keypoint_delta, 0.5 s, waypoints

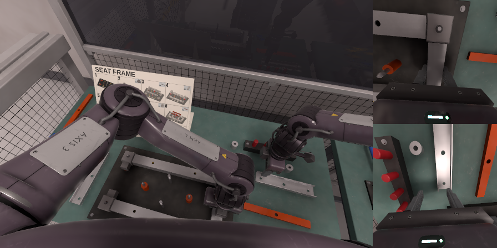R 302 670 259, 0 100 0, -27 0 -96, 60. L 110 685 116, 0 100 0, 97 0 -26, 38. Base. Head 3 56. Camera 712, 0 83 56, 100 0 0

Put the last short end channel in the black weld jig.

R500500500500500500500500500 L501486500508500497487499503 B500500500
